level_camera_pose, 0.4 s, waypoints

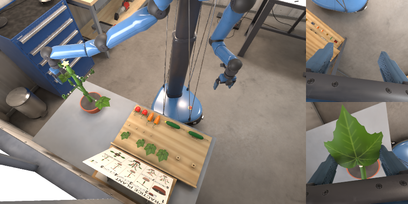R -612 922 717, 0 100 0, 57 0 82, 86. L 468 994 678, 0 100 0, 100 0 9, 94. Base. Camera 1158, -2 87 49, 100 2 0
R347731429500600500557500582086 L617748420500600500600500509094 B500500500

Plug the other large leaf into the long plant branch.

R347731429500600501558499582094 L617748420501600500600499509094
